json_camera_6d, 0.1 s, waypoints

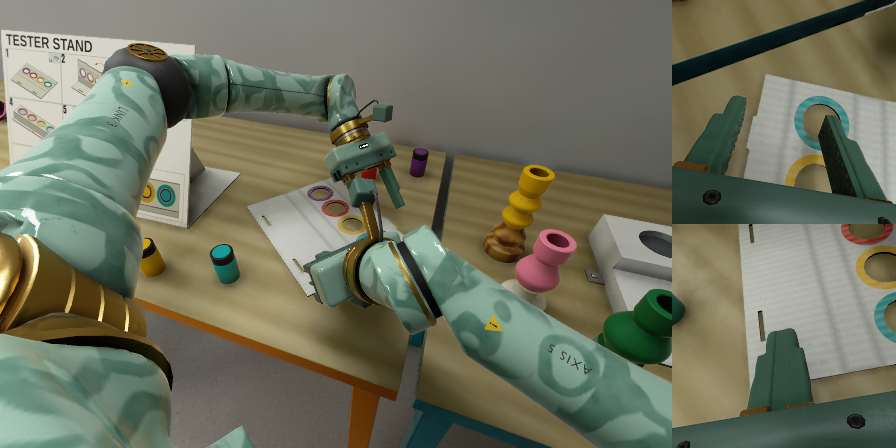R -15 52 465, -42 2 91, 85 -35 40, 0. L 81 -28 554, 41 91 -3, -85 36 -39, 56. Base. Head 49 41. Camera 392, 0 -75 -66
{"right": {"position": [-0.015, 0.052, 0.465], "rotation": [-0.331, -0.935, -0.130, 0.846, -0.355, 0.398], "gripper": 0.000}, "left": {"position": [0.081, -0.028, 0.554], "rotation": [0.347, -0.187, -0.919, -0.845, 0.362, -0.393], "gripper": 0.056}, "base": [0.000, 0.000, 0.000], "head": [0.850, 0.721]}

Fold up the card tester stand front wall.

{"right": {"position": [-0.015, 0.072, 0.483], "rotation": [-0.328, -0.936, -0.132, 0.848, -0.353, 0.396], "gripper": 0.000}, "left": {"position": [0.092, 0.005, 0.558], "rotation": [0.353, -0.184, -0.917, -0.844, 0.360, -0.397], "gripper": 0.056}, "base": [0.000, 0.000, -0.001], "head": [0.842, 0.721]}
